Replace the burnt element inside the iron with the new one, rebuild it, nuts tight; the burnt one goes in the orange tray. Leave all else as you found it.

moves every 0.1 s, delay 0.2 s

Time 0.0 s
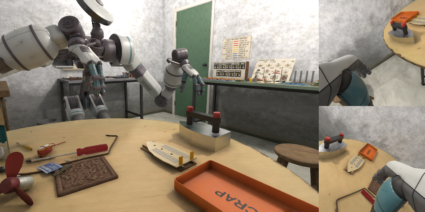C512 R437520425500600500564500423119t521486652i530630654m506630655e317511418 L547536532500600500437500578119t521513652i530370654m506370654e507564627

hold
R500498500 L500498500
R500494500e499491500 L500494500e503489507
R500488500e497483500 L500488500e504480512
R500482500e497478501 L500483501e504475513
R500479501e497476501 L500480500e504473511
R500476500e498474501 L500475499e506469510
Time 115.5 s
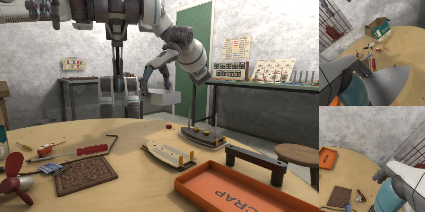C512 R422466391500600500525500403119t521486652i530630654m506630655e308448442 L495523444500600500577499564104t521503653i530379655m506378654e563514550

L479543510e483512522
L487546506
L494547503
L499545502t500480501i500513501m500507500
L501534501t500493501i500504501m500502500
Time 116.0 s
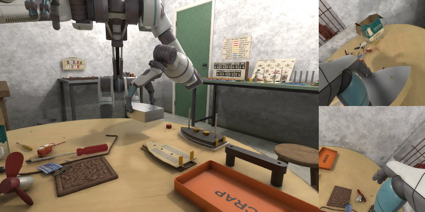C512 R422466391500600500525500403119t521486652i530630654m506630655e308448442 L480543450500600501577500564104t521503653i530379655m506378654e553521559

L500522500t500501500i500499500m500499500
L500510500
Li500499500m500499500
L500500500t500500501m500499500
Lt500502500i500497500m500497500
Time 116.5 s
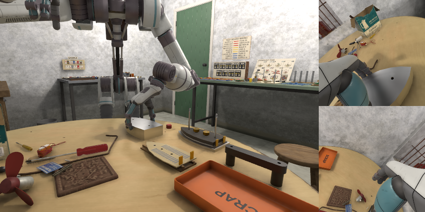C512 R422466391500600500525500403119t521486652i530630654m506630655e308448442 L479559450500600501577500564108t521505653i530378654m506377654e551522564

Lt500507499i500494499m500494500
Lt501508498m500494500
Lt500506499m500497500
Lt500499501i499502501m500503500
L500496500t500501500i499499500m500499500
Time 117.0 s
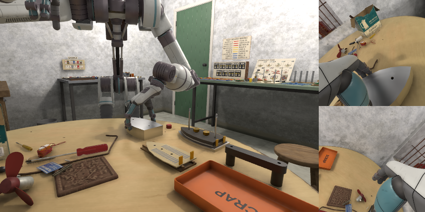C512 R422466391500600500525500403119t521486652i530630654m506630655e308448442 L479559450500600501577500564119t521511652i531372654m506371654e551522564

L500490500
L501483500e500500497
L500480500
L500482500
L500486499
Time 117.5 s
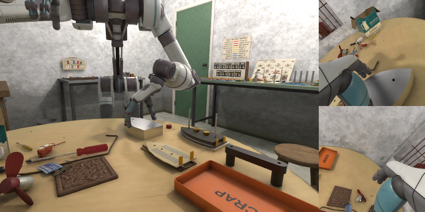C512 R422466391500600500525500403119t521486652i530630654m506630655e308448442 L480555450500600500577500564119t521514652i530371654m506370655e551521563

L500492499
hold
hold
hold
Li498500500m500516500
Li495500499m500547488
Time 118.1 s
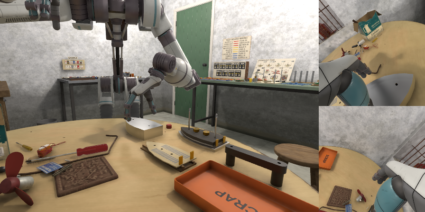C512 R422466391500600500525500403119t521486652i530630654m506630655e308448442 L480549450500600501577500564119t521514652i530371654m506370655e552521561

Li493500499m502568461
Li494500499m503556442
Lm503529452
hold
hold
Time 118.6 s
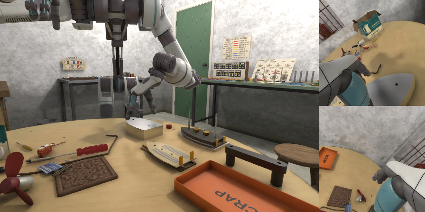C512 R422466391500600500525500403119t521486652i530630654m506630655e308448442 L480549450500600501577500564087t521514652i523375654m507438618e552521561

Lm500500498
L502497500t500497501i500503500
L505492498t500494501i500507500
L510485496t500491501i500509500
L515478495t500490501i500508499
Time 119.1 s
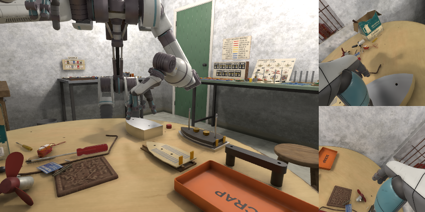C512 R422466391500600500525500403119t521486652i530630654m506630655e308448442 L480549450500600501577500564082t522514652i522377655m508446593e552521561

L520473493t500490500i500507499
L526472490t500489500i500509500
L532476489500500500500t500489500i500510500
L536482487t500489500i500511500e517487493
L538489486t500489500i500511500e515488495
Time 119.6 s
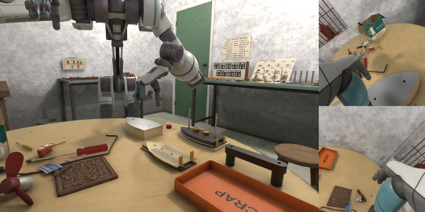C512 R422466391500600500525500403119t521486652i530630654m506630655e308448442 L489537447500600500577500564060t522498653i522391655m508446593e559516557

L539495486t500489500i500511500e515488497
L541499486t499490500i500511500
L541501486t500490500i501511500
L541501485t500490500i501505500
L540502485t500490500i500505500
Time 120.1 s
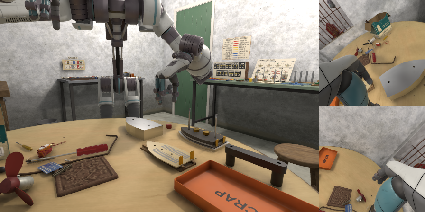C512 R422466391500600500525500403119t521486652i530630654m506630655e308448442 L510531439500600500577500564035t522482653i522408655m508446593e568509554

L539501486500499499500t500501500
L535501488t500495499i501511498m500500498
L529501490t500499500i500501500m500500501e504496496
L522501493t500495500m500500501
L513500495t500497500i500499500m500500501
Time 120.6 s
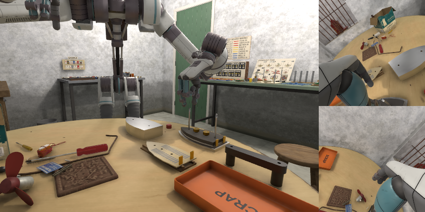C512 R422466391500600500525500403119t521486652i530630654m506630655e308448442 L531532431500600500577500564022t521473653i523417655m509446592e575503552

L506500498t501488497i502511497m500500497
Lt500499500i500499500m500500499
hold
Lm500500502
Lm500500501
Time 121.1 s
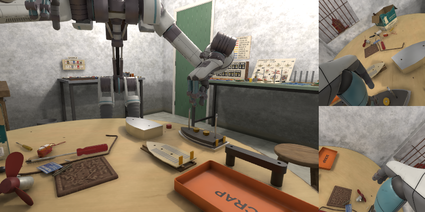C512 R422466391500600500525500403119t521486652i530630654m506630655e308448442 L537532429500600500577500564008t522463652i524424653m509446591e575502551

hold
L500502500500502500500
L499506499501507501500
L499511499503513501500
L500517498506520501500
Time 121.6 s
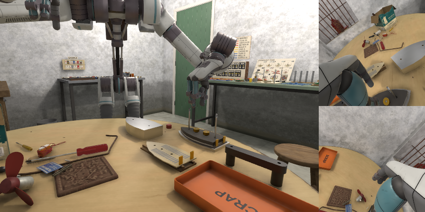C512 R422466391500600500525500403119t521486652i530630654m506630655e308448442 L537533429500600500578500562016t521468653i523417655m509446593e576502551

L500522498507525501500
L499525498508528502500
L498526498508529502500
L498525498508530501500
L498524498508529501500
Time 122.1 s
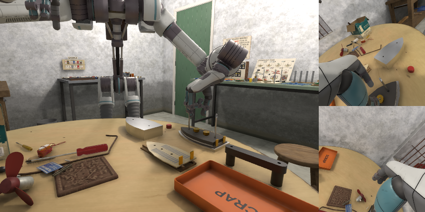C512 R422466391499600500525500403119t521486652i530630654m506630655e308448442 L537544429500599511597497524016t521468653i523417655m509446593e575501537

L498523498508528501500e491494458
L498520498507524501500t500496500i500502500e497487462
L499514499505517500500t500494500i500505500e503483472
L500508499503511500500i501508500e504486482
L500504501t500495500i500504500
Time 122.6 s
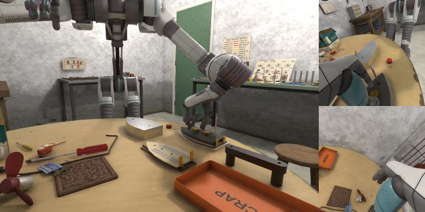C512 R422466391500600500525500403119t521486652i530630654m506630655e308448442 L537556428506597523597500474014t521466653i523418655m509446593e571498515

Lt500499500i501504500
L500500500t500497499i500502499
Lt501493498i501506498m500500497
Lt501489497i501509497m500501496
L500500500500499500500
L501501500500481499500m500500496
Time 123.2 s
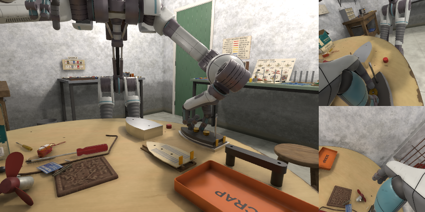C512 R422466391500600500525500403119t521486652i530630654m506630655e308448442 L537557428508597524595500468007t521462653i524423654m509446591e572495510

L503501500500457499500m500500496
L504501501500444500500m500500496
L505502502499442501500t502490498m500500496
L505502503499444501500
L504502503499447500500m500500496
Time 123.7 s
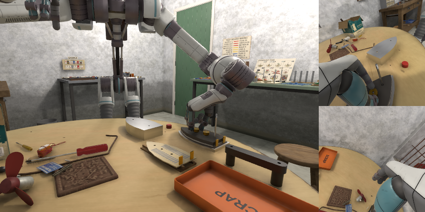C512 R422466391500600500525500403119t521486652i530630654m506630655e308448442 L537557428493596526596499530006t521462653i524424654m509446585e576497525

L503502503499451500500
L502502504498455500500m500500497
L501502504498458500500
L500502504499460500500m500499498
L499502504499460499500
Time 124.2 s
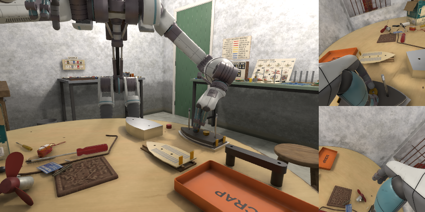C512 R422466391500600500525500403119t521486652i530630654m506630655e308448442 L538557429476596510534499594006t522461653i524423654m509446580e579499556

L499502504499460499500e456537529
L499502503499471499500
hold
L500502500500497499500
hold
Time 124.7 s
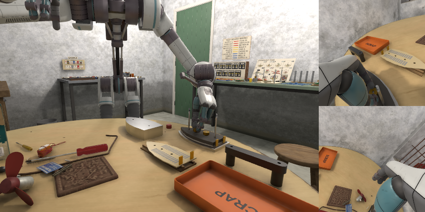C512 R421466391500600500525500403119t521486652i530630654m506630655e308448442 L538557429474596493473500596006t521460653i524423654m509445579e565511572

L500500500500500500500
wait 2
Li502510498m500499500
hold
L500501500t501496499i501505499
L500502500500498499500t500499500i499500500m500501500
L500502500501497499500t500501500i499499500m500501500
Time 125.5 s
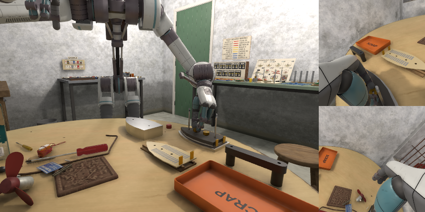C512 R422466391500600500525500403119t521486652i530630654m506630655e308448442 L538557429475596492472500596006t522461653i524423655m509444579e563512573

L500502501501497500500
L499502499500507500500t500501500i500499500
L499502498500525500500t500501500i500499499
L501500497500537500500t500504500i500497499
L503499496500541501500i500496499e542462469
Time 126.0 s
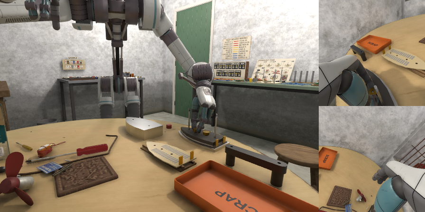C512 R421466391500600500525500403119t521486652i530630654m506630655e308448442 L537558429475597493474500596009t521462653i523420655m509445579e564512572

L502499497500541501500e526475465
L499499497500541501500t500502500i500499500m500501504
L498499497501544501500m500500507
L498499496501547501500m500500507
L498499496501551501500t500501500m500500508
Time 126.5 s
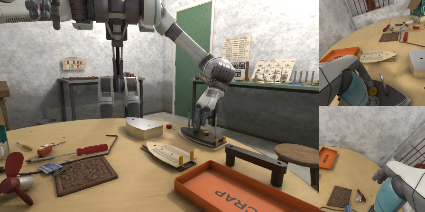C512 R422466391499600500525500403119t521486652i530630654m506630655e308448442 L538558429478597511545499589015t521466653i523417654m509445580e582496556

L496499497501556501500i499499501m500500503
L495498498501559501500t500496500i500500501m500500506
L495498499501560500500t499495500i500504500
L497498499502549500500t500495500i501506500
L499498499502527499500t500501500i501506500
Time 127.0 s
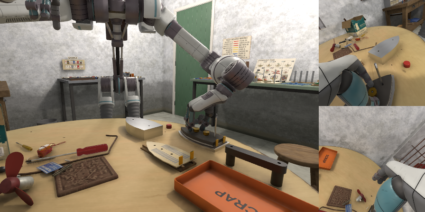C512 R422466391499600500525500403119t521486652i530630654m506630655e308448442 L537558428497597524599500513016t522467653i523416655m509446589e577495524

L499499500501510499500t500501500i501505500
L500499500501503500500t500499500i500501500
L501500500501491500500t500494499i500504499m500500499
L503501499500467499500t501491498i501507498m500501496
L504501500500448499500t501493498i501506498
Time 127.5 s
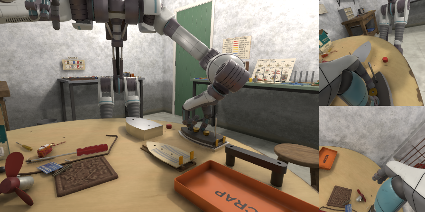C512 R422466391500600500525500403119t521486652i530630654m506630655e308448442 L537558428508597524594500466011t521465654i524422655m509446593e573493510

L505501502499441500500t501493498i501507498m500500496
L505500504498442501500t503492498m500500496
L504500504498446501500t503491498i501508498m500500496
L503500503499450500500t503491498i501509497m500500496
L502500502499455500500i501510497m500500496
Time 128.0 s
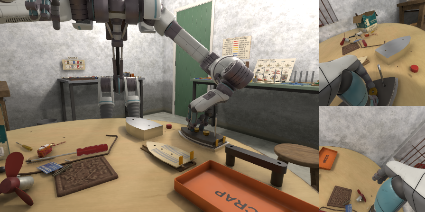C512 R422466391500600500525500403119t521486652i530630654m506630655e308448442 L537558428488597523587499550007t520462653i524423655m509446588e579496536

L502500503498459500500m500500496
L501500504498461500500m500500496
L500500504498461500500m500499497
L499500503499461499500
L499500503499462499500t501493498i501507498m500499499
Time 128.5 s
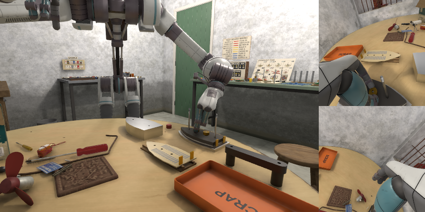C512 R422466391500600500525500403119t521486652i530630654m506630655e308448442 L538558429475597507522499597007t522461653i524423654m509446581e581496561

L500499502499474499500t500498499i500503499m500500501
L500499501499488499500t500501500i500499500m500501501
L500500500500495499500
L500501500500499499500t501501500
L500501499500514500500t501501500i500499500
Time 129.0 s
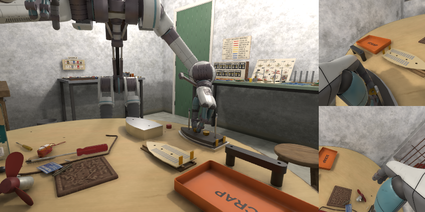C512 R421466391500600500525500403119t521486652i530630654m506630655e308448442 L538558429475597492470500595008t521462652i523422655m509445580e567509572

L500501498500531500500t501503500i500497500e541465483
L502499497500539500500t500503500i499497500
L502499497500540501500e534467469
L501498496500538501500i500499500m500500501
L499499497500538502500t500501500i500499500m500500506
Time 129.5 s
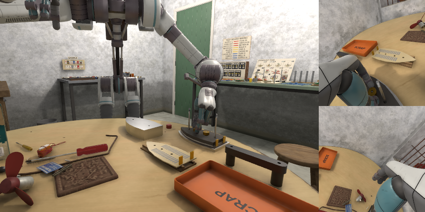C512 R422466391500600500525500403119t521486652i530630654m506630655e308448442 L537558429476597502505500600013t522465653i523419655m509446580e579498566

L499499497501542501500m500500508
L498499497501546501500t500502501m500500508
L497499496501550501500i500499500m499500506
L496499497501555501500m499500503
L495498498501558501500t499497500i500503500m500499503
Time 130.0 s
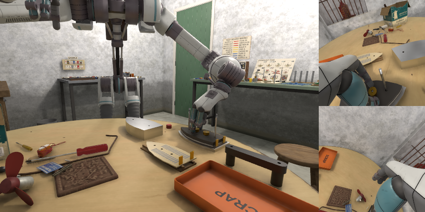C512 R422466391499600500525500403119t521486652i530630654m506630655e308448442 L538558429484597518573499568015t522467653i523417655m509446588e583493544

L495498498501559500500t499494500i501507500m500499502
L496498498502549500500i501510500
L498498499502526500500t499495500i500505500
Lt500498499i500501499
Lt501495498i501504498m500500499
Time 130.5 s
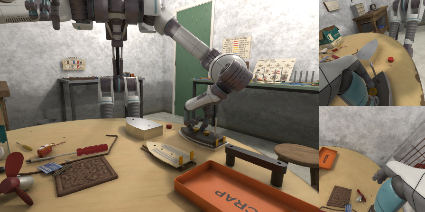C512 R422466391499600500525500403119t521486652i530630654m506630655e308448442 L537558428506597524597500475010t522464654i524421655m509446593e575492512

Lt501491497i501509497m500501496
L500500499500489499500t501490497i501510497
L501500499500466499500m500500496
L503500500500449500500t501491498m500500496
L505500502500443501500t501490498m500500496
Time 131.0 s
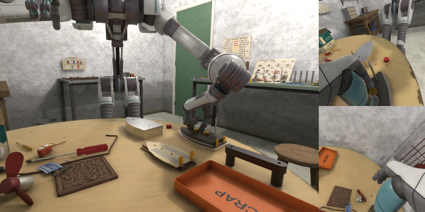C512 R422466391500600500525500403119t521486652i530630654m506630655e308448442 L537558428507597525597500475007t521462653i524423654m509446590e575492512

L505500502499444501500i501508498m500500496
L504500502498447500500e515496566
L503500503498451500500m500500496
L502500503498456500500
L501500503498461500500m500500496
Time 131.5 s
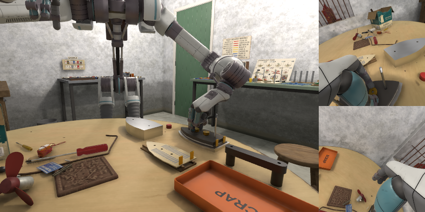C512 R422466391500600500525500403119t521486652i530630654m506630655e308448442 L537558428483596521574498567007t521462653i524423654m509446584e583494542

L501500503499464500500
L500501503499464500500m500499498e486514533
L499501503499463499500
L498500503499463499500t501492498i501508498m500499499
L499500503499473499500t501496499i501504499
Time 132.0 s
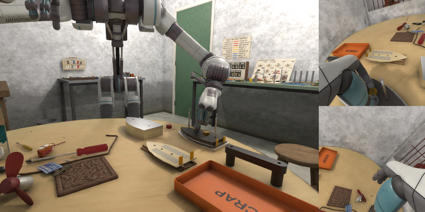C512 R422466391500600500525500403119t521486652i530630654m506630655e308448442 L538558429473596504509499600007t521462653i524423654m509445579e582495564

L500500501500486498500t501500500i500501500m500501501
L500501500500495498500t501501500i500500499m500501501
L500501500500498499500t501501500
L499501500500510500500t501501500i500499500
L499500498500526500500t501502500i500498500
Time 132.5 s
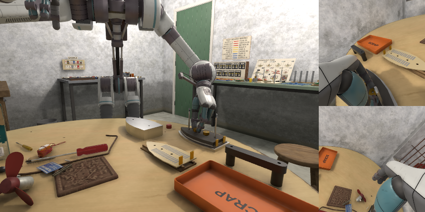C512 R421466391500600500525500403119t521486652i530630654m506630655e308448442 L538558429475596492469500595009t521463653i524422655m509445579e570506572

L501500497500536500500t500504500i499497500e542459475
L502500497500538500500m500500501
L502500497500537501500m500501506e521477468
L501499497501537501500i500498500m500500507
L499499498501539501500m500500508
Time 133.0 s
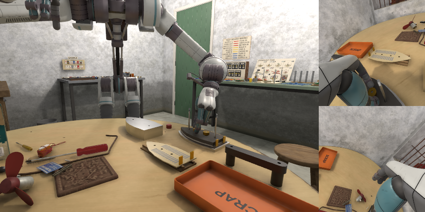C512 R422466391499600500525500403119t521486652i530630654m506630655e308448442 L537558429475597504514500599014t521466653i523418654m509446580e584493562

L498499497500543501500m500500504
L497500497501547501500m500500503
L496499497501553501500m500500503
L496498497501558501500t500499500i499499500m500499505
L495498498501560500500t500496500i500503500
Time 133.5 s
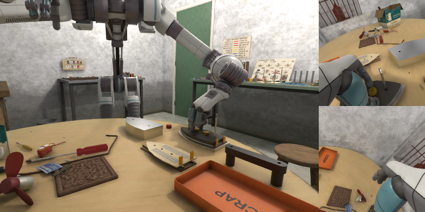C512 R422466391499600500525500403119t521486652i530630654m506630655e308448442 L537558429485597520579500562016t521467653i523416654m509446588e584491541

L495498499502557500500t500492500i500506500
L497498499502538500500t500491500i501510500
L499498499501517499500t500501500i500499500
L499499501501506499500t500498498i500500499m500500498
L500500501501500500500t501494498i501504498m500501496
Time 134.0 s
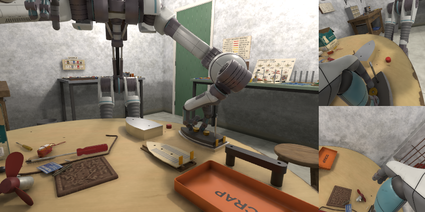C512 R421466391500600500525500403119t521486652i530630654m506630655e308448442 L537558428507597524596500471010t521463654i523421655m509445593e575491511

L501500500501479500500t501491497i501507498
L502501499500456499500t501492498m500500496
L504501501500444500500t501490498i500505499m500500496
L505500503499441501500t502491498m500500496e521500569
L504500504498444500500t503491498m500500496
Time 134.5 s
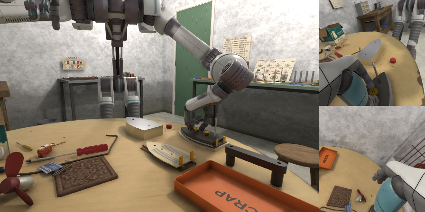C512 R421466390500600500525500403119t521486652i530630654m506630655e308448442 L537558428502596527600499498008t520463652i524423653m509446589e577492517

L503500503498449500500i501506499m500500496
L502501503498454501500m500500496
L501501503498460501500m500500496
L500500503498464500500m500500497
L499501503499465500500
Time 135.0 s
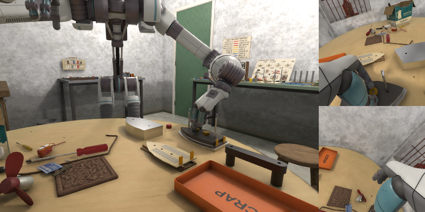C512 R422466391500600500525500403119t521486652i530630654m506630655e308448442 L538558428479596516557498582007t520461652i524422654m509446583e586490549

L498501503499465500500t504491498i501507498m500499498
L498500503499465500500e477526529
L498500503499465499500
L499500502499474499500
L499500500499488499500
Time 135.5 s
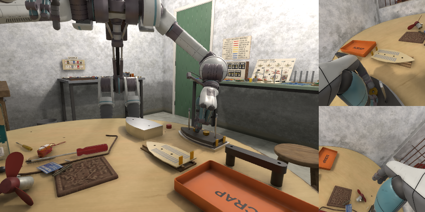C512 R422466391500600500525500403119t521486652i530630654m506630655e308448442 L538558429473596500495499600007t520461652i524423654m509445579e582494566

hold
hold
L500500500500500500500
hold
hold
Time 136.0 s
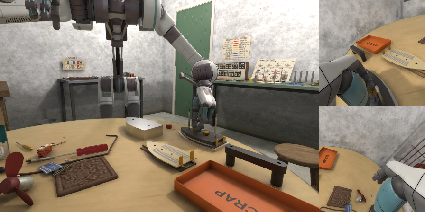C512 R422466391500600500525500403119t521486652i530630654m506630655e308448442 L538558429475596493471500596007t521461652i524422654m509445579e574502571

hold
L500500500
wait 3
L499501500500499500500t502493499
L499501499500498499500t501497499i500503499
L499501499500497499500t500501500i500499500
L499501499500500500500
